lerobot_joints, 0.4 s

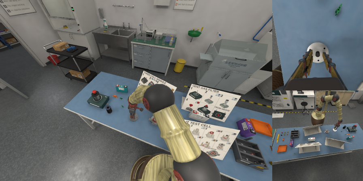R joints -37 19 39 89 0 32 -48, 467 334 47, 0 0 -100, 100 -8 0, 38. Torso joints 279. Base. Camera 54 214 917, 65 15 -75, 22 -97 0
{"j1.pos": -37.4, "j2.pos": 19.0, "j3.pos": 39.2, "j4.pos": 89.2, "j5.pos": -0.2, "j6.pos": 32.0, "j7.pos": -47.6, "grip.pos": 29, "t1.pos": 278.7, "forward.pos": 0.0, "left.pos": 0.0, "turn_left.pos": 0.0}

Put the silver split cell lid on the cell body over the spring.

{"j1.pos": -37.4, "j2.pos": 19.6, "j3.pos": 39.7, "j4.pos": 89.0, "j5.pos": -0.2, "j6.pos": 31.0, "j7.pos": -47.6, "grip.pos": 29, "t1.pos": 278.7, "forward.pos": 0.0, "left.pos": 0.1, "turn_left.pos": 0.0}
